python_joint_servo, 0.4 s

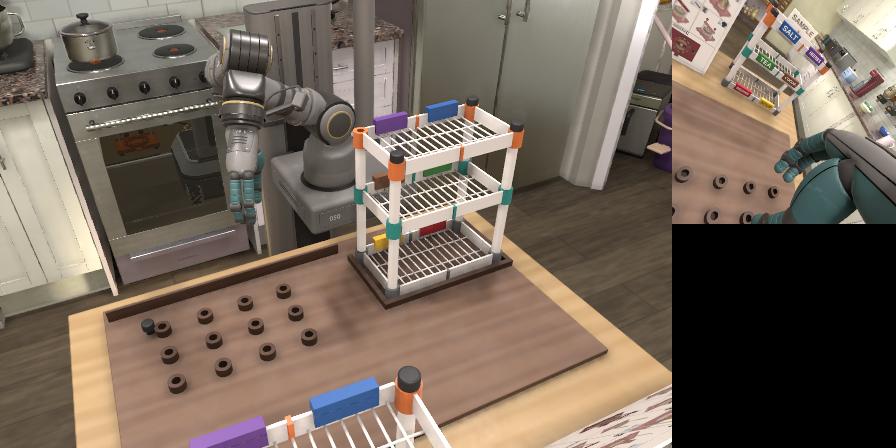R joints 84 60 107 70 -82 80 26, 488 -313 233, 2 0 -100, 84 -54 1, 41, tips 13 12 104, 20 66 105, 6 66 105. Torso joints 477. Base. Camera 1145 -474 663, -75 33 -57, 43 90 -3
arm.servo_j([1.471, 1.043, 1.868, 1.223, -1.428, 1.399, 0.460])
arm.gripper.move(0.041)
arm.move_thumb(0.013, 0.012, 0.104)
arm.move_index(0.020, 0.066, 0.105)
arm.move_middle(0.006, 0.066, 0.105)
torso.move(0.477)
base.move(0.000, 0.000, 0.000)

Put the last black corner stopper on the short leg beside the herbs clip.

arm.servo_j([1.540, 1.147, 1.730, 1.201, -1.563, 1.297, 0.556])
arm.gripper.move(0.042)
arm.move_middle(0.005, 0.067, 0.104)
torso.move(0.476)
